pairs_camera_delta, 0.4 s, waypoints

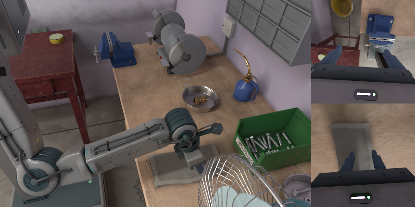R 132 186 756, 33 63 70, 22 67 -71, 44. L -242 -548 1148, -1 73 68, 26 66 -70, 110. Camera 714, 1 -73 -68

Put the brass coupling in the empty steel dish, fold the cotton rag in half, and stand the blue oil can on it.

R: position x=+65 y=-127 z=+85 rotation rx=+0.9 ry=+11.1 rz=-4.6 grip=+65 | L: position x=+1 y=+0 z=+1 rotation rx=-0.1 ry=+0.0 rz=-0.1
